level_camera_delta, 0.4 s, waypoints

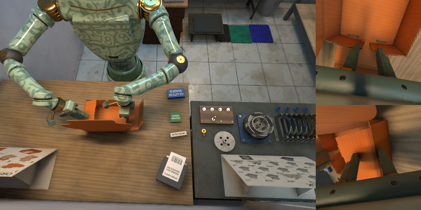R -392 898 342, 55 83 -10, -83 55 0, 40. L -175 906 367, -10 99 0, 0 0 100, 34. Base. Camera 984, -1 91 41, 100 1 0

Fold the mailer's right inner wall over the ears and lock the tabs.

R507517503475512534499 L500508500501500500501 B500500500
